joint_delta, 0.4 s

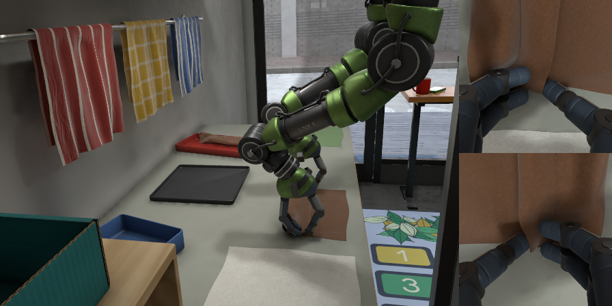R joints -17 0 64 13 -110 16, 296 -126 21, -13 0 -99, 99 1 -13, 7, tips 0 -13 145, 12 12 146, -12 11 146. L joints -16 0 63 13 -110 15, 298 130 21, -14 -1 -99, -99 -1 14, 10, tips 0 14 146, 12 -13 147, -12 -13 147. Torso joints 831. Base. Camera 240 981 515, 24 -91 -33, -97 -24 -6

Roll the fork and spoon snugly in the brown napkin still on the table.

R493478522505500507515t500493500i500508500m500508500 L493477526506499507512t500506500i500493500m500494500 B500500500
